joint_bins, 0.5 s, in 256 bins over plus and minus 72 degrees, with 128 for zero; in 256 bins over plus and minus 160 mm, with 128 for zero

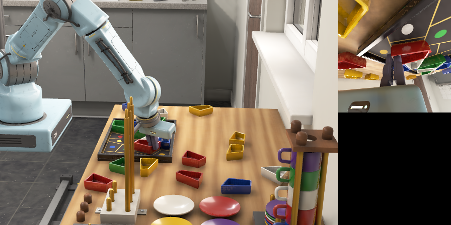R joints 51 48 32 111 -18 33 -91, 510 -171 38, 13 30 -95, -90 44 2, 3. Torso joints 513. Base. Camera 633 -1724 678, -5 94 -33, 100 5 1

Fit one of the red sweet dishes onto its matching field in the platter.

128 129 128 128 128 127 128 63 128 128 128 128
